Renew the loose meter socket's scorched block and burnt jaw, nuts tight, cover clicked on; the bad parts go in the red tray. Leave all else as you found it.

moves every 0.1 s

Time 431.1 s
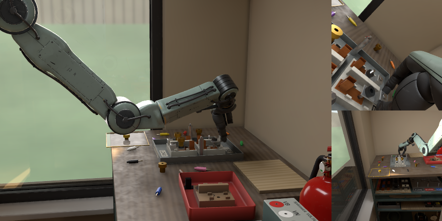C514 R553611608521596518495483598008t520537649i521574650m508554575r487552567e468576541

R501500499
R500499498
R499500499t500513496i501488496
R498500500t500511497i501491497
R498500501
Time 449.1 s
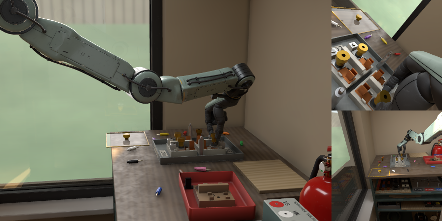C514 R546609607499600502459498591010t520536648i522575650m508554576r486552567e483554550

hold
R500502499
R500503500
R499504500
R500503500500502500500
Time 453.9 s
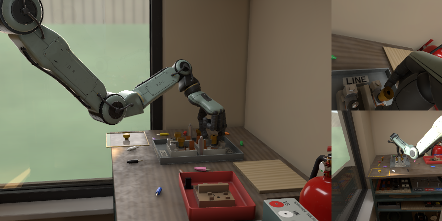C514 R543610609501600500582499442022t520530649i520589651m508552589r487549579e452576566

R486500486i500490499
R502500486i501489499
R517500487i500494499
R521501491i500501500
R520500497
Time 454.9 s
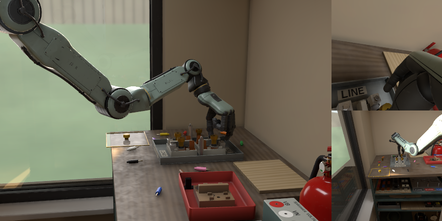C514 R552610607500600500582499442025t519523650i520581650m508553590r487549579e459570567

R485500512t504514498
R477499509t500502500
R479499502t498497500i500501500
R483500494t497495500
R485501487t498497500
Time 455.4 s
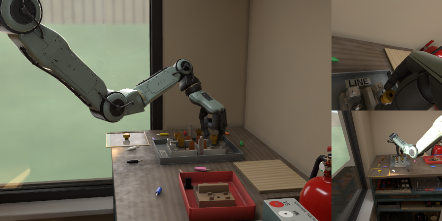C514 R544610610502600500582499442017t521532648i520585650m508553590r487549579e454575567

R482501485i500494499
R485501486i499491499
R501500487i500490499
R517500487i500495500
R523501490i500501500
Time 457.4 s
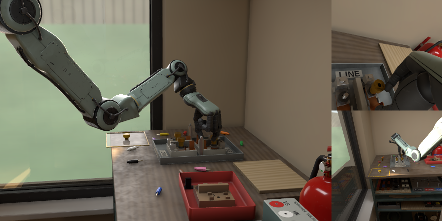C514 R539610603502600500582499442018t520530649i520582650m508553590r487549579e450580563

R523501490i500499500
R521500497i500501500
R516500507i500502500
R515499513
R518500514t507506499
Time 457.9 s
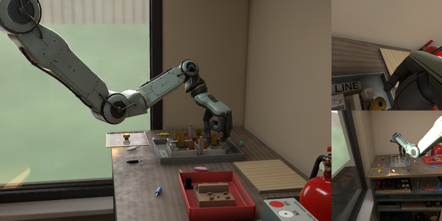C514 R548610603500600500582500442027t512521649i520582650m508553590r487549579e457574565

R516500514t510511499
R501500514t510517498
R486500512t505514498
R478499509t500503500
R479499503t497497501
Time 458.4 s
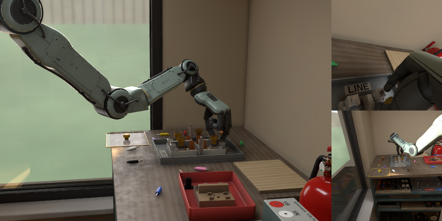C514 R547610610501600500582499442014t523535648i520582650m508553590r487549579e456572568

R483500494
R485501487
R482501485i499494499
R488501490t499499500i499492499
R509500498i500491499
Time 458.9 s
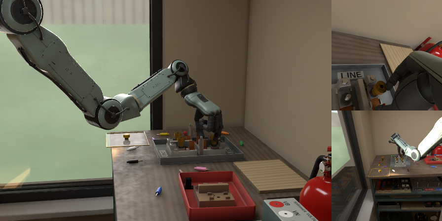C514 R539610605501600500582499442019t520531649i520585650m508553590r487549579e450579564

R525500502i501493499
R519500502i500495499
R506500501i500498500
Ri499502501
hold
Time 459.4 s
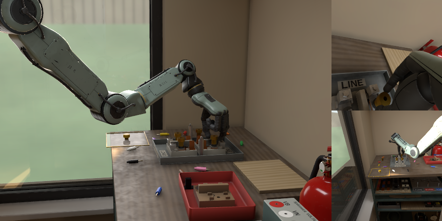C514 R545610606501600500582499442017t519530649i520580650m508553590r487549579e455575566

Ri500502500
hold
R502502500
hold
hold
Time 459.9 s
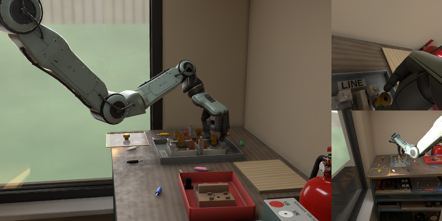C514 R546611606501600500582499442018t519530649i520582650m508553590r487549579e455575565

R498500509
R495500517
R491499508
R487500493
R483500486
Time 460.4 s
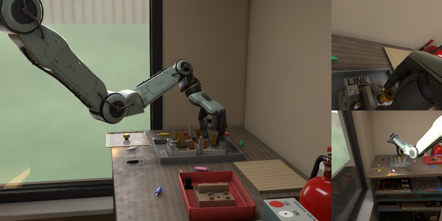C514 R543610609501600500582499442021t519530649i520588651m508553590r487549579e453576566

R482500486i499492499
R496500486i500490499
R513501486i500492499
R521501489i500499500
R521500494i500502500
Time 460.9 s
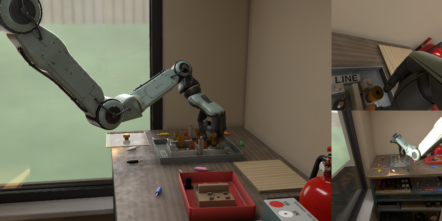C514 R544611602501600500582499442021t520526649i520580650m508553590r487549579e453578563

R518499502t499505499
R516500510t499507499
R518500513t503509499
R519499513t508513499
R506500514t511518498
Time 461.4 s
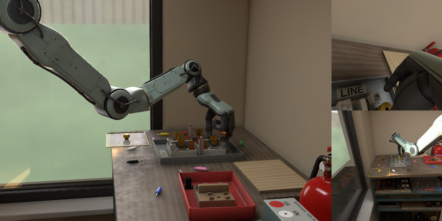C514 R552610607500600500582500442028t517520650i520582650m508553590r487549579e459570567

R489500513t506519498
R479499510t502508499
R479498505t499497501
R482500496t497493501
R486501489
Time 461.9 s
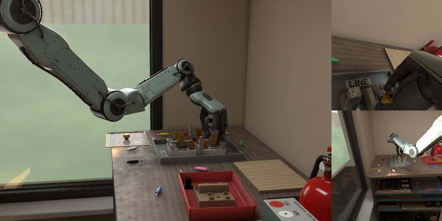C514 R544610610502600500582499442016t521533648i521585650m508553590r487549579e454574567

R483502485
R482501486i499493499
R496500487i500491499
R513500487i500493499
R522501489i500499500
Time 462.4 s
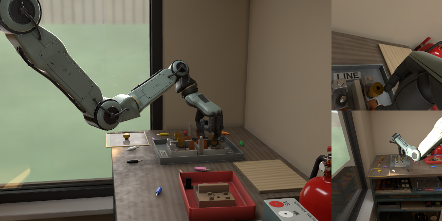C514 R541610602501600500582499442018t520530649i520581650m508553590r487549579e451579563

R522501495i500501500
R518499503i500502500
R515499510500500500500t499506499
R518499512t503509499
R518499511t508513499
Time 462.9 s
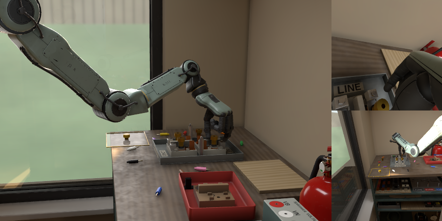C514 R550611605500600500582500443030t512518649i520582650m508553590r487549579e458572566

R500500505t510518498
R480500498t506519497
R479500496t501513498
R490499498t496508499
Rt494505499
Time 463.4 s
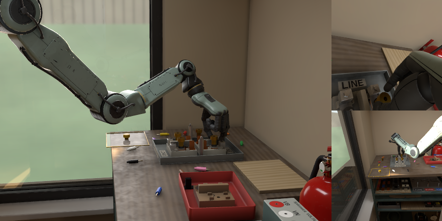C514 R546610606501600500582499442013t525535648i520582650m508553590r487549579e455575566

Rt494503499
R500501499t494502499
R497500507t494502499
R495500514t494501500
R492500507t498498501
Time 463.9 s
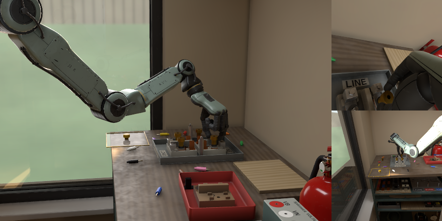C514 R545610609501600500581500442012t518536647i520583650m508553590r487549579e455573568

R487500493t501495501
R483501487t502495501
R482501486i500493499
R496500486i500491499
R513500486i500492499
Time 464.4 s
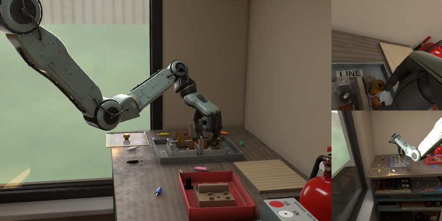C514 R539610604501600500582499442018t519531649i520582650m508553590r487549579e450579563

R521500490i500499500
R521500495
R518500503i500502500
R515500510t499507498
R518499512
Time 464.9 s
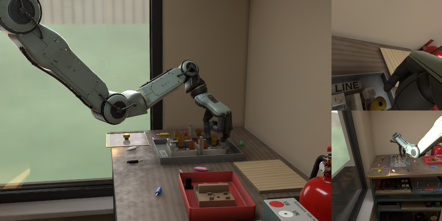C514 R548611603500600500582500442026t512522649i520582650m508553590r487549579e457574565

R519499513t508512499
R506499514t510518499
R489500513t506519498
R479499511t502507499
R478499505t498497500
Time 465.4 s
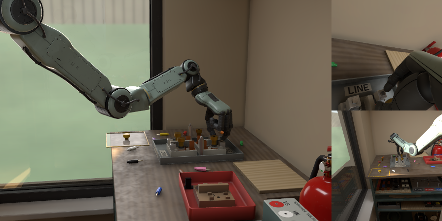C514 R548610610501600500581500442011t522537648i520582650m508553590r487549579e457571569

R482500496t497494501
R486501489
R483502485t499497501i499497500
R483501486i499493499
R501500494i500490499
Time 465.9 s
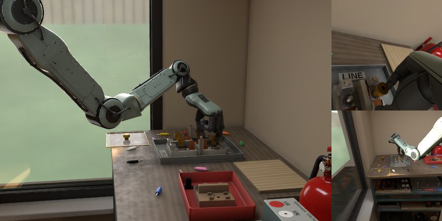C514 R539611605501600500582499442021t520530649i520587651m508553590r487549579e450579564

R522500501500499500500i500491499
R523500503500490500500
R510501502500480501500
R501499499500470500500i500502500
R498498499500463499500
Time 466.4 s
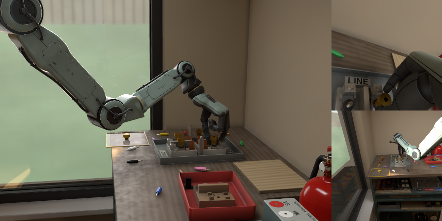C514 R546611606500600500594500467017t519530649i520579650m508553590r487549579e452580560

R499500499500462499500
R501501500500464500500
R502503500501476500500
R500504500
R499503500i499501500
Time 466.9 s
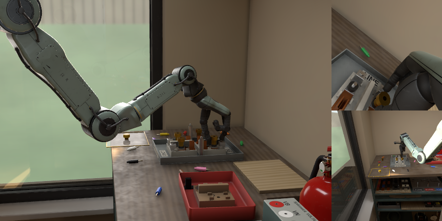C514 R546611606501600500599499517018t519530649i520581650m508553590r487549579e450585552

R499502500500500500500
hold
hold
Rt500501500i500498501
Ri500497501
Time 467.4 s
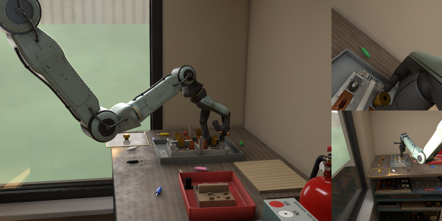C514 R546611606501600500599499517018t519530649i520581650m508553590r487549579e450585552

Ri500495500
R500503500i501493500
Ri501492500
Ri501493500
Ri501492499
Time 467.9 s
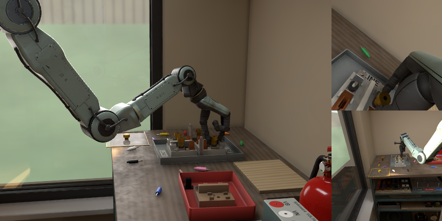C514 R546611606501600500599499517014t519531649i521575651m508553590r487549579e449585552

Rt501509498i502490497m500500499
Rt502518496i503482494m500500496r500500497
Rt503527492i505475490
R499501500500505500500i504475490m500500496r500500496
R499501500500514500500i503474490m500500496r500500497
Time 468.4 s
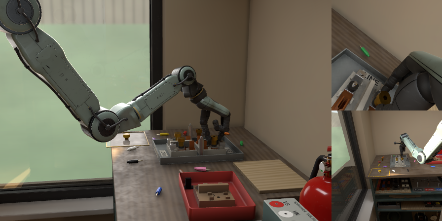C514 R546612606501600500599499516011t519533649i524573651m508553586r487549577e449585552

R499501500500521500500m500500496r500500497
R499500500500525500500m500500496r500500497
R500500500500527500500
R500500501500528500500t507525493m500500496r500501497
R500500501500528500500
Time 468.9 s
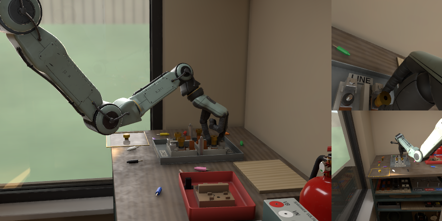C514 R546612606501600501596499474010t514534648i521572650m508553580r487549572e451581559

R499500501499527500500t511525493m500500497r500501497
R499500501499521500500t512525493i504476491m500501497r500501497
R499500501500511500500
hold
Rt512525493r500501499
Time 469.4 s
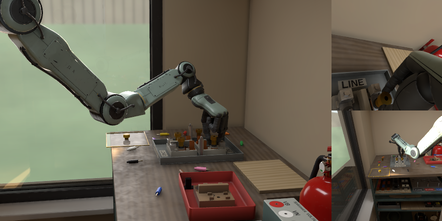C514 R546612606501600500582499442010t514534648i521572650m508554576r487551568e454575565

hold
Rt507514497i502486496
Rt500501500i500499500r500499501
R500500500t500499500i500500499
Rt500499500i500500499
Ri500500499
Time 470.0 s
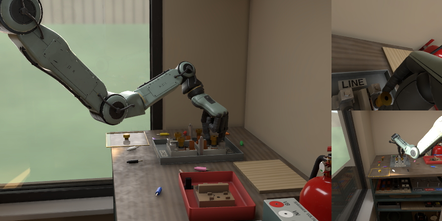C514 R546612606501600500582499442012t514532648i521574651m508554576r487551568e454575565

Rt500499500
Rt500495500i499504500
Rt503492500i498511500m500499506r500499505
Rt504494500i498511500m500499505r500499506
Rt504499500i499506500m500499509r500499507
Rt503502500i500500499m500500505r500499506
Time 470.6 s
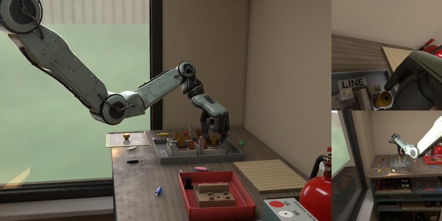C514 R546612606501600500581499442025t517525648i519585650m508553582r487549574e454575565

Rt502503500m500501505r500499505
R500495500i500499500m500500503
R500486500m500500503r500500502
R499482504500497501500m500500503
R498486513500492501500i500499500
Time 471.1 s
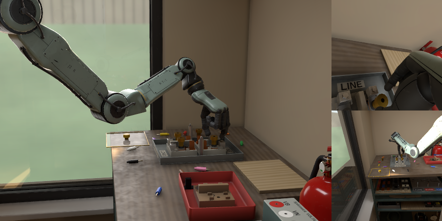C514 R546607606501600500582500443021t519528648i520585650m508553588r487548580e455574566

R496492523500486500500
R495499534500480500500
R494504542500475500500
R493505546500472500500
R492505547500471500500
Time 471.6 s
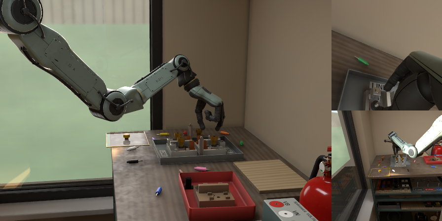C514 R543607626500600499598500480021t519528648i520584650m508553589r487548580e453573570

R493505548501471499500
R493506548501471499500
R493505548501470500500
R493505547501471500500
R493505546501471500500
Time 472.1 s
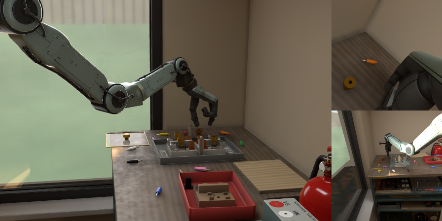C514 R539609652501600499594500534021t519528648i520584650m508553589r487548580e454568576

R494505542501474500500
R495503533502480500500
R497506522502486500500
R499511511501493500500
R500512504501498500500
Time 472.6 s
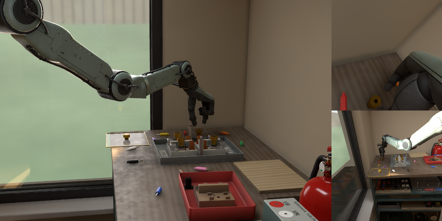C514 R537612667501600499578500563021t519528648i520584650m508553589r487548580e458559581

R500507501
hold
R500500499
hold
hold
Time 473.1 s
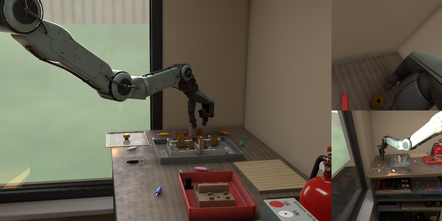C514 R537615668501600500577499563021t519528648i520584650m508553589r487548580e458560581

hold
R499499500
hold
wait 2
R500508500
R500515500499499501500
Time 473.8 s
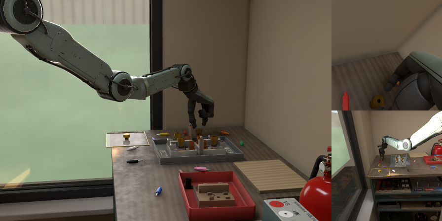C514 R537616668501600500577499563021t519528648i520584650m508553589r487548580e458560581

R500517500
R501513500
R500508499
hold
hold
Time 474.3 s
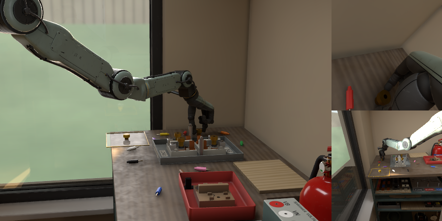C514 R537622667500600499577500564021t519528648i520584650m508553589r487548580e458559581

hold
Rt500503500i500496500
Rt500504500i500495500
Rt500504500i500495500
Rt500504500i501494500
Rt500503500i501494500
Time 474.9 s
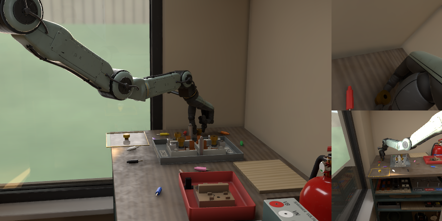C514 R537622667500600499577500564015t519532648i520580650m508553589r487548580e458559581

Rt500503500i501494500
Ri500496499
Rt501509498i501492497m500499498r500500497
Rt502515496i502487495m500500496r500500496
Rt502515496i502487496
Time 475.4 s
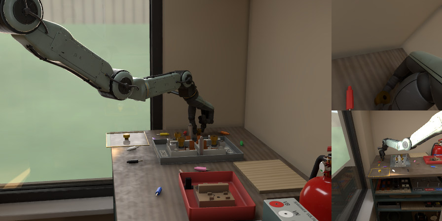C514 R537622667500600499577500564011t519534648i521575650m508553587r487549577e458559581

R500495500t502516496i502486496m500500496r500500497
R500486500m500500496r500500497
R501481496500497500500m500500496r500500497
R501483489500491500500m500500496r500501497
R503486480500484500500m500500496r500501497
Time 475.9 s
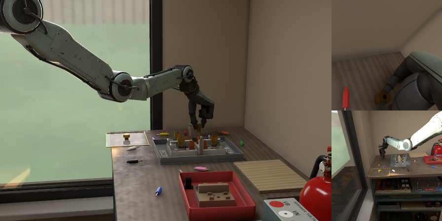C514 R537615665500600499573500569010t519535648i521575650m508553581r487549573e459561579

R505487472500477500500
R505487468500473501500m500500497r500501497
R505488466500472501500
R505487465500471501500m500501498r500501498
R506486464500470501500
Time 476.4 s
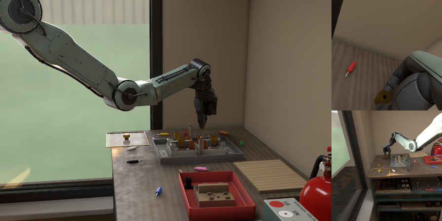C514 R539609648501600499532500595011t519535648i521575650m509553577r487550569e466564567

R506486463500469501500r500501499
R506487462499469502500
R506486463499470502500
R505486465500471501500
R504490469500475501500
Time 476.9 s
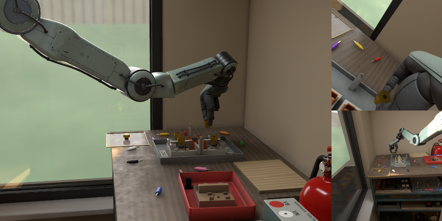C514 R542601629501600500475500597011t519535648i521575650m509554576r487551568e479554560

R503497478499482501500
R502505487499489501500
R501512494
R500513498
R500508500
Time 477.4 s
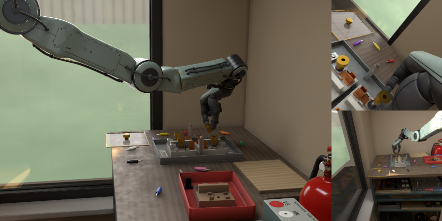C514 R543605622500600500458501591011t519535648i521575650m509554576r487551568e483548559

hold
hold
hold
R499502500
R499504500501500500500
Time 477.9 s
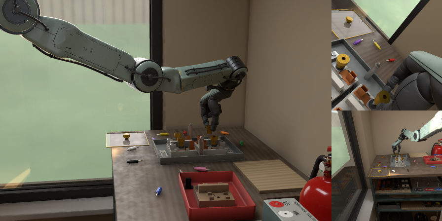C514 R543606622500600499458501591011t519535648i521575650m509554576r487551568e483548559

R500504500
R501502501
R500502502
R500502502
R500502501
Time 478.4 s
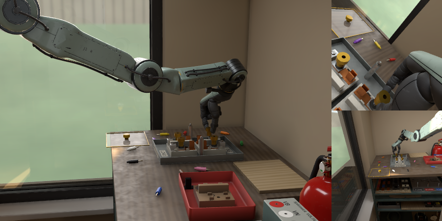C514 R543608623500600500458500591011t519535648i521575650m509554576r487551568e483548559

R500502501
R500503500
R499503500
R499503500
R500501499
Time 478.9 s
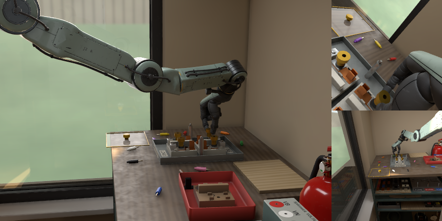C514 R543609623500600500458500591011t519535648i521575650m509554576r487551568e483548559

hold
hold
hold
R500502500
R500503500
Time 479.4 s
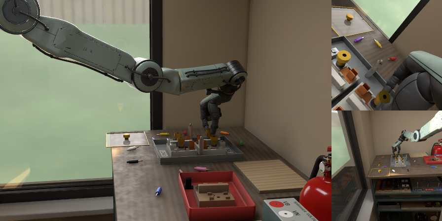C514 R543609623500600500458500591011t519535648i521575650m509554576r487551568e483548559

R500503500
R500502500500501500500
R500502500500508500500
R500500500500515500500
R499500500500518500500
